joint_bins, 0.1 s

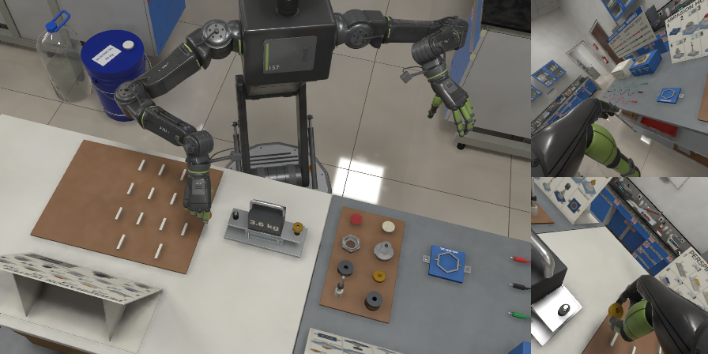R joints 69 60 -64 106 53 -77 52, 539 -302 131, 0 0 -100, 99 -14 0, 12, tips 16 28 124, 15 65 126, 7 45 63, -10 43 56, -22 42 51. L joints 12 83 16 134 55 -96 63, 400 421 270, 22 13 -97, -83 -49 -26, 96, tips 15 12 123, 21 -106 124, 4 -106 125, -13 -107 122, -28 -104 102. Torso joints 424. Base. Camera 1348 -259 1510, -55 9 -83, 13 99 2

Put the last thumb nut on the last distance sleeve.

129 120 127 134 125 121 134 1 128 128 128 128 128 128 128 128 128 128 128 128 128 128 128 128 128 128 128 128 128 128 255 128 128 128 128 128 128 128 128 128 128 128 128 128 128 128 128 128 128 128
